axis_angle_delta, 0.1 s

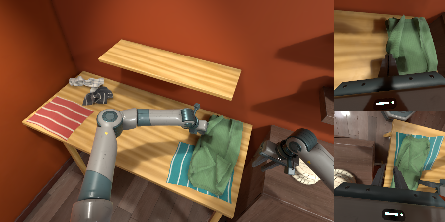R 622 -193 171, 8 20 -98, 0 98 20, 30. L 786 100 53, 46 -27 -85, 0 -95 30, 2. Base. Camera 70 13 983, 62 26 -74, 41 -91 2

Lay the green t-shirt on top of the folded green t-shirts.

right position: 0.0 0.0 0.0
left position: -0.1 -0.2 0.7; rotation: 0.91 -0.28 0.32 1.6; gripper: 0.0
